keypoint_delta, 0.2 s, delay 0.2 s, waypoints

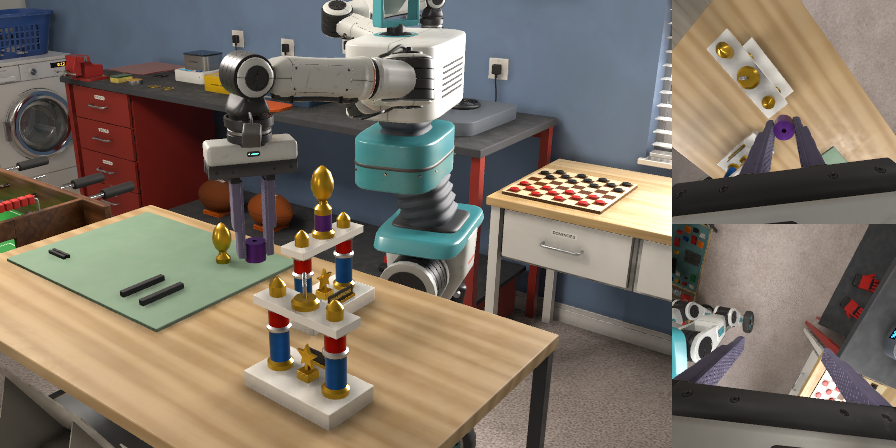R 275 413 2231, 0 100 0, 40 0 92, 128. L -128 429 1039, -1 100 0, -95 0 -30, 30. Base. Camera 1506, 0 35 94, 100 1 0

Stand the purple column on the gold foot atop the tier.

R500500500 L567479446530500507473499490 B500500500
